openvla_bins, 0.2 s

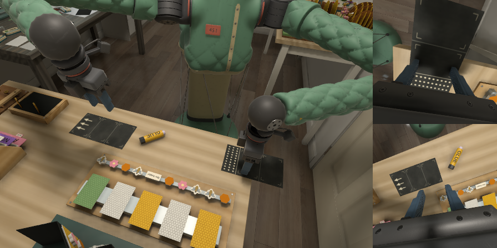R -237 -56 602, 12 56 82, 90 28 -32, 45. L 190 115 680, -3 68 73, -31 69 -65, 70. Camera 585, 3 -68 -73

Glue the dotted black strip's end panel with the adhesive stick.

143 135 137 136 144 136 105 117 129 127 128 128 128 162
